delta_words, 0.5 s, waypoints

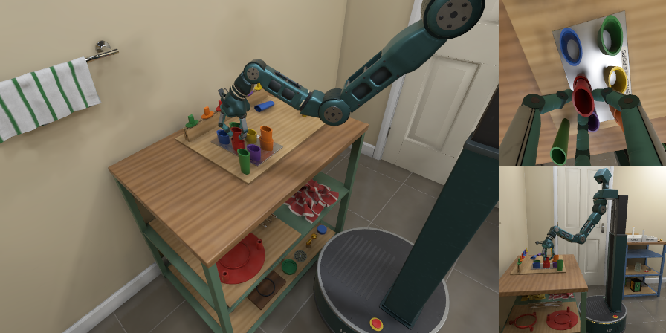R -83 583 882, -3 100 9, 100 3 6, 30, tips 0 -23 152, 21 12 152, -20 11 152. Base. Camera 679, -4 65 76, 100 6 0

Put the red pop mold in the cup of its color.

R right 0 tipnear 1 open 8t500494500i505503500m495503500 B500500500
